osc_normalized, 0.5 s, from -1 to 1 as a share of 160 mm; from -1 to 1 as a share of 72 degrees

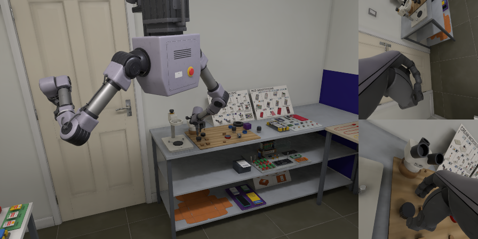R 273 -597 868, 0 0 -100, 46 -89 0, 57, tips 15 11 124, 24 83 125, 5 82 126, -11 40 66, -27 37 59. L 459 350 1212, 34 25 -90, -10 97 23, 0, tips 15 -40 108, 21 -51 109, 5 -44 68, -12 -41 61, -27 -38 55. Base. Camera -845 939 1639, 61 -72 -33, -77 -63 -5

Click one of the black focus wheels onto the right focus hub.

[0.005, -0.008, -0.236, 0.005, -0.004, 0.000, -0.18, 0.000, 0.000, 0.000, 0.000, 0.000, 0.000, 0.000, 0.000, 0.000, 0.000, 0.000, 0.000, 0.000, 0.000, 0.000, 0.000, 0.000, 0.000, 0.000, 0.000, 0.000, 1.00, 0.000, 0.000, 0.000, 0.000, 0.000, 0.000, 0.000, 0.000, 0.000, 0.000, 0.000, 0.000, 0.000, 0.000, 0.000, 0.000, 0.000, 0.000]
